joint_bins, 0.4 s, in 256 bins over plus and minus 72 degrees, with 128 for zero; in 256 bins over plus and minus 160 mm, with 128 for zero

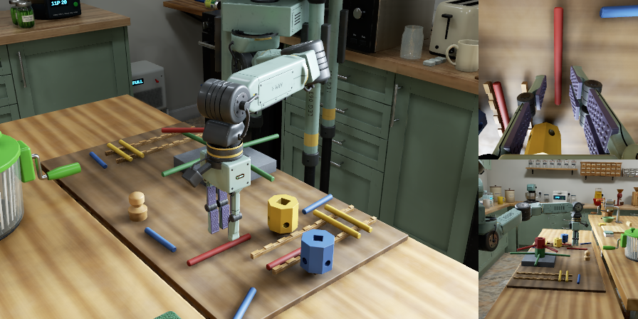R joints -45 108 99 57 70 92 17, 852 181 63, 0 0 -100, -48 -88 1, 31. Torso joints 602. Base. Camera 1666 547 621, -84 -35 -43, -38 92 -1

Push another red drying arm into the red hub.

128 127 128 129 129 127 128 66 128 128 128 128
